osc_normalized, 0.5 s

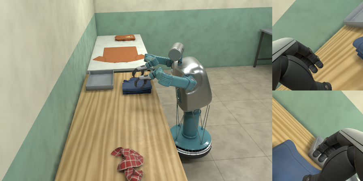R 549 -100 134, 39 3 -92, 92 5 39, 41, tips 15 19 125, 21 75 125, 4 75 125. L 545 96 131, 40 -1 -91, -91 3 -40, 33, tips 15 -23 125, 21 -71 126, 4 -71 125. Base. Camera 694 1868 1018, -6 -88 -46, -100 8 -2

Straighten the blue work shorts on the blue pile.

[0.119, -0.066, 0.014, -0.022, 0.065, 0.360, 0.12, 0.000, 0.000, 0.000, 0.000, 0.000, 0.000, 0.000, 0.000, 0.000, 0.000, 0.000, 0.000, 0.000, 0.000, 0.000, 0.31, 0.000, 0.000, 0.000, 0.000, 0.000, 0.000, 0.000, 0.000, 0.000, 0.000, 0.000, 0.000]
